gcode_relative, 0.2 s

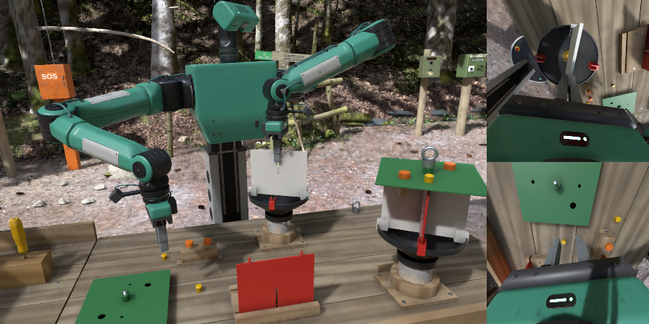R 574 -349 932, 0 0 -100, -99 -11 0, 29. L 434 33 1070, 0 0 -100, 80 -59 0, 4. Base. Camera 1353 -361 1368, -91 28 -29, 30 95 -4

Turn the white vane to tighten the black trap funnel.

T2 G91 G1 X0.4 Y0.4 Z2.0 A0.0 B0.0 C0.0 S0.0
